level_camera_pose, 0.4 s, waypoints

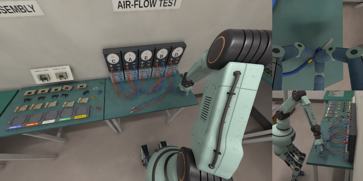R 423 646 484, 35 88 33, 89 -19 -42, 5, tips 0 -13 133, 3 3 127, -10 10 134. Base. Head -10 54. Camera 693, 0 81 59, 100 0 0
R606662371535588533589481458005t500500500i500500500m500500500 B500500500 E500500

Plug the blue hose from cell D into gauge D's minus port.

R607671369539588527585477453000t500507495i502501503m509492492 E499499
